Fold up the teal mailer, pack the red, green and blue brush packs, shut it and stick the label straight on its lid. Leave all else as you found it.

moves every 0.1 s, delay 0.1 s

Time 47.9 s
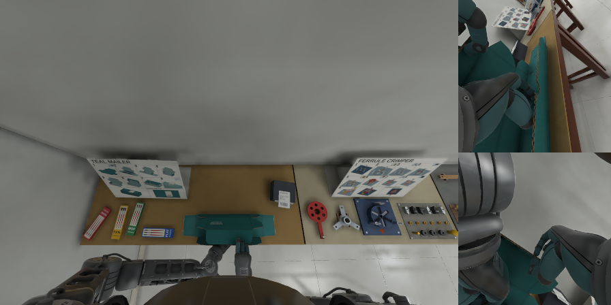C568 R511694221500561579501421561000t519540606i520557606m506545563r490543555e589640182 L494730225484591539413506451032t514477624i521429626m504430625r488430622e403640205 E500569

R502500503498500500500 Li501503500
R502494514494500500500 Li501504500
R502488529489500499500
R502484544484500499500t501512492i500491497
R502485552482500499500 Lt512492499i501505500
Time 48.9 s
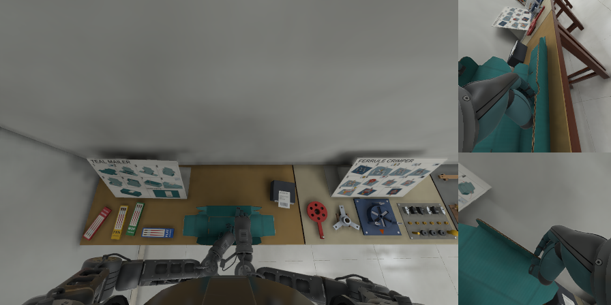C568 R511689256500588547501453588000t518541605i519557606m506545563r490543555e599638194 L495730225484591539413506451031t514476624i521429626m504430625r488430622e403640205 E500569

R502511541488500500500
R502508525 Li501507499
hold
R502502500499500500500 Lt512491499
hold
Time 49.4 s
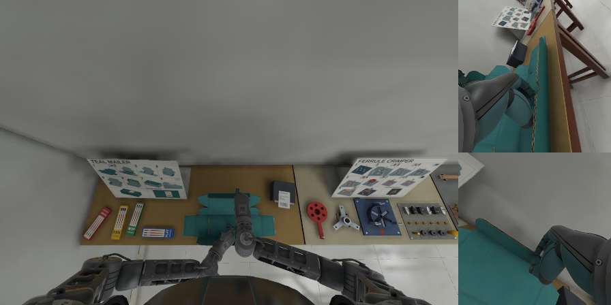C568 R511692266500593538501462593000t518542605i519557607m506545563r490543555e598640199 L494730225484591539413506451031t514476624i521429625m504430625r488430622e403640205 E500569

Li501508499
R502502501t501505497i501496498
R502504502t500501500i500499500
R502505504t500498500i500502500
R502504504t500495500i499504500 Li501509499
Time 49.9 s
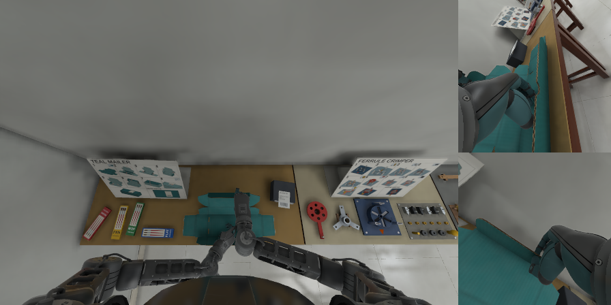C568 R511693267500593538501462593000t518542605i519558607m506545563r490543555e598640200 L494730226484591539413506451031t514476624i521429625m504430625r488430622e403640205 E500569

R502503505t500488500i499510500m500499503r500499503
R501502504t498479501i497518500m500499507r500498506
R500499502i498515501m500498507r500498508 Li501509499
R500493499t498490501i499507501m500500506r500498506
R502487493499499501500t499496500m500500505r500499504
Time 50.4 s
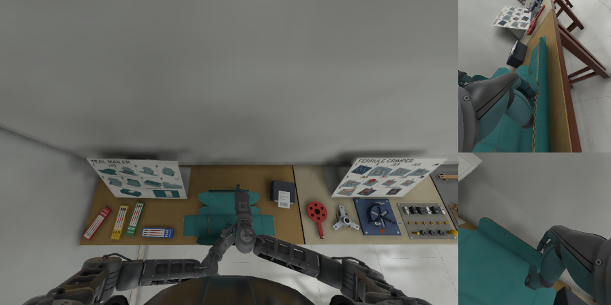C568 R512692268500593537501463593024t516520606i516576608m506543571r490540564e598640200 L495730226484591539413506451031t514476624i521430626m504430625r488430622e403640205 E500569

R508483485496498502500t500498501i500499500r500500503
R516490478492497503500e527485495
R526504475487495505500m500500501e537477498 Lt511490499i500509499
R532517474484493507500e543470500
R535522474483493508500e544465502 Li500510498
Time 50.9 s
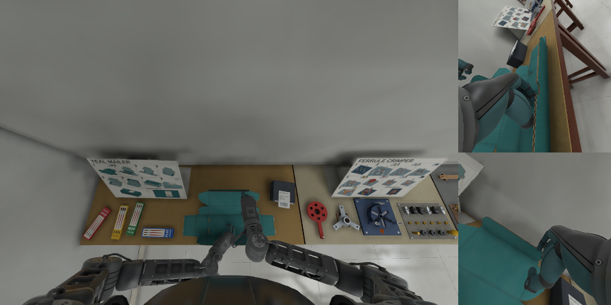C568 R522693256490598519495480598026t516519607i516575608m506543574r490540566e612631198 L495730226484591539413506451031t514476625i521430626m504430625r488430622e403640205 E500569

R534523474483493508500
R533523475482493508500 L492516501t512490498
R532522476483493507500
R529520479485494507500 Li501510498
R521514484489496505500
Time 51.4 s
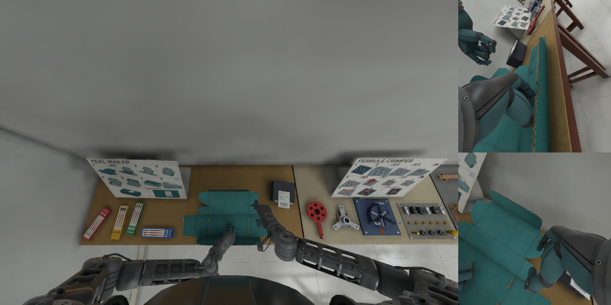C568 R537703243477597490485507599026t516519607i516575608m506543574r490540566e629614201 L495730226483591539413505451031t514476625i521430626m504430625r488430622e403640205 E500569

R511507492 Lt512489498
hold
Lt511489498
hold
R500502501499501500500
R503507505495506499500
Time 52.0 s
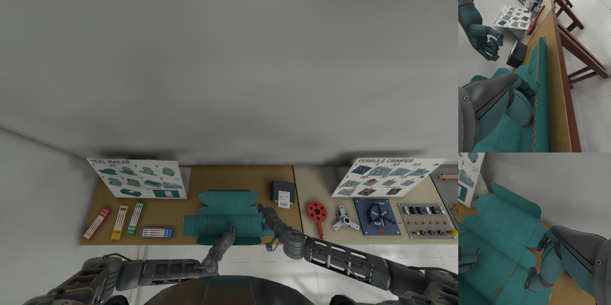C568 R538704242476596487484509598026t516519607i516575608m506543574r490540566e631611202 L495730226484591539413505451031t514476625i521430626m504430625r488430622e403640205 E500569

R506514510490512498500 Li501511498
R508517513488516497500
R508518514487517497500 Lt511489497
R508518513487517497500
R508519513488517497500
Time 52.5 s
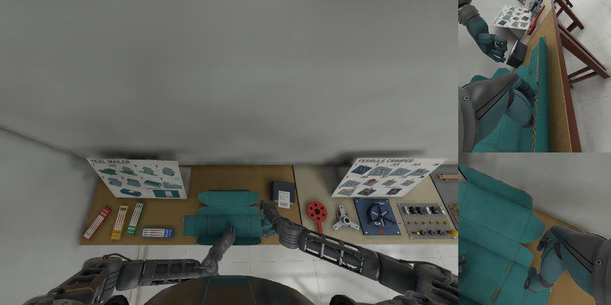C568 R542712248475593474510529595026t516519607i516575608m506543574r490540566e626617205 L495730226484591539413506451027t516473623i521431625m504430625r488430622e403640205 E500569

R504524510490513497500e486516509
R499530507493509498500e484518508 Lt509494499
R495532504496505499500 L491516500t509495500
R492529499499501500500 Lt509496500i500509498
R490519492502494502500 L491517500t508497500
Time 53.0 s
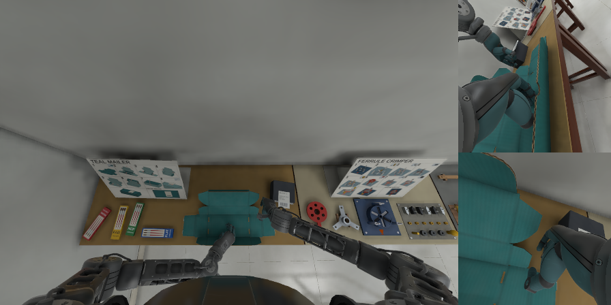C568 R542725251473591468524539589026t516519607i516575608m506543574r490540566e619626208 L495730226484591539413506451025t516471623i521431625m504430625r488430622e403640205 E500569

R489508485504487505500 Lt508498500
R490497478505485509500 Lt508499501
R491490475505486513500 Lt508500501
R489488475505486513500 Lt508501501i501509499
R483490475505485512500 Lt508501501i501508499
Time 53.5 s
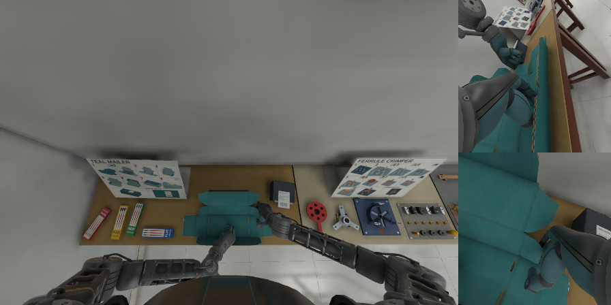C568 R538725243468589469501533594027t516519607i516578608m506543573r490540566e622622204 L495730226484591539413506450026t515472623i521432625m504430625r488430622e403640205 E500569

R474495480505486509500 Lt508502501i501507499
R472499487504490505500i501498500 Li501506499
R471504496502495502500e486515505 Lt508503502i501506499
R472509502i501498500 Lt508504502i501505499
R478512507i500499500
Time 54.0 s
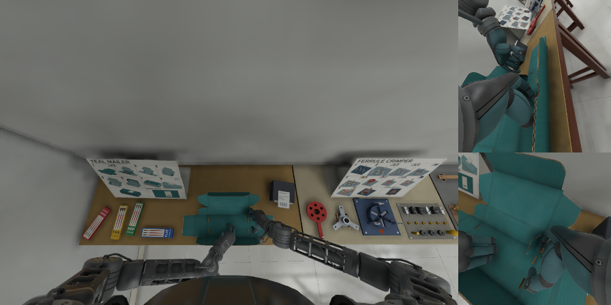C568 R526724236464588469482526595026t516518607i517575608m506543574r490540566e618626204 L495730226484591539413506450026t515472624i521433625m504430625r488430622e403640205 E500569

R486510507 L490517500t508506502i502505499
R496497503 Li502505499
R503482500 Lt507508502
R509472496502499499500i500501500 Lt507509502i501504500
R510471493504498498500 Lt507510502
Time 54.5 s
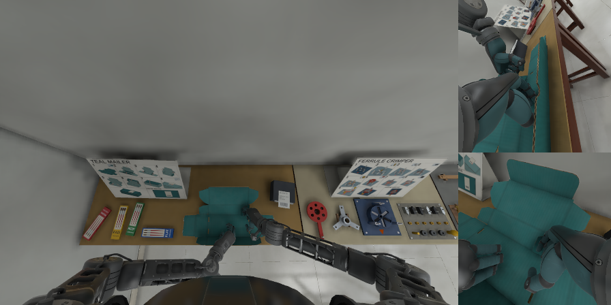C568 R522722238464588469482526595025t516519607i516574608m506543574r490540566e619625205 L495730226483591539414505450025t515472624i521432625m504430625r488430622e404640205 E500569

R511479489508497495500i500501500 Lt507510502
R512489487513497492500i500501500 Lt507510502i502502500
R513495485516497490500 Lt506511502i502501500
R513496485516496490500e502494479
R517497482515496491500e504491482 Lt506512502i502500500
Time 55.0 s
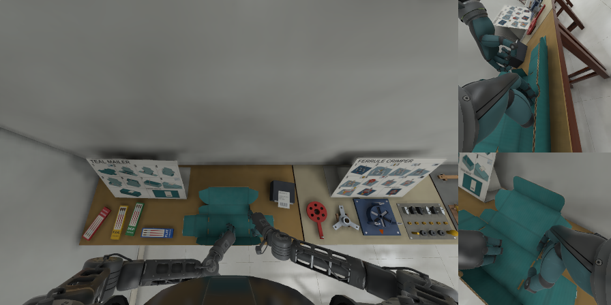C568 R529715234476596485479510597026t516519607i516575608m506543574r490540566e622621195 L495730226483591539414505450026t515472624i521433625m504430625r488430622e404640205 E500569

R521499477514496492500e506488482 Lt506513502
R528504468510498494500e510484483 Lt506514502i502499501
R530509466 Lt505515502
R521518471 Li502498501
R508525478 Lt505515502
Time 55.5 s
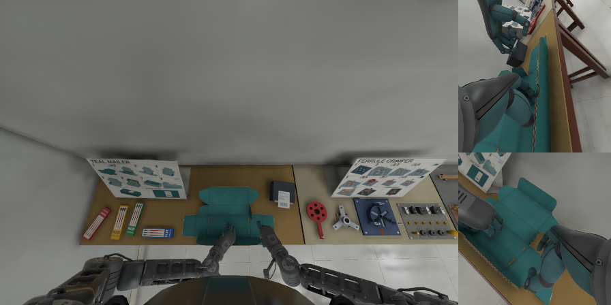C568 R543718220486599501475496597026t516519607i516575608m506543574r490540566e626614188 L495730226483591539414505450026t515473624i521434625m504430625r488430622e404640205 E500569

R496527485 Lt505515502i502496501
R492525490 Lt505516502i502495501
R488518500
R485511510 Lt505517502i502494501
R485502519 Lt505518502
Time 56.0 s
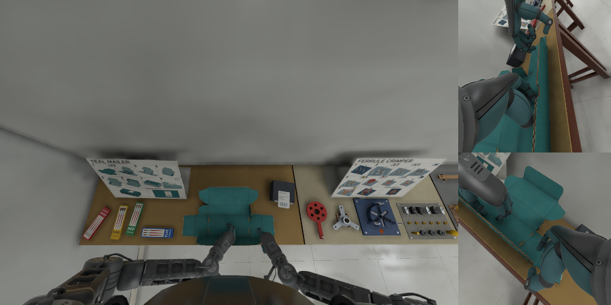C568 R540728216486599501475496597026t516519607i516575608m506543574r490540566e620621186 L495730226483591539414505450026t515473624i521433625m504430625r488430622e404640205 E500569

R485497524 Li502493502
R484494527 Lt504519502
R479495526t500500499 Lt504520502i502493502
R473497521 Li502492502
R469501513e482517507 Lt504520502i502491502
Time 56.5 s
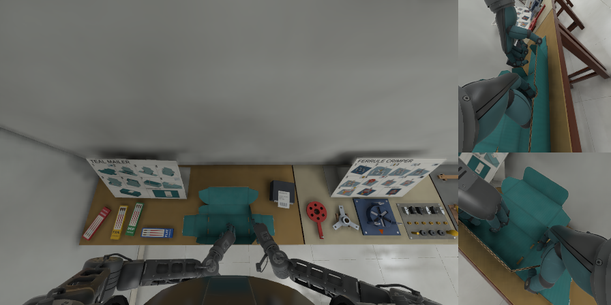C568 R530726229486599500475496597026t516518607i517574607m506543574r490540566e615626189 L495730226483591539414506450026t515473624i521434625m504430625r488430622e404640205 E500569

R469505503 Lt504521502i502490502
R473508494t502501500
R479509488 Li502489502
R486508488 Lt504522502
R496496494t501500500 Li502488503
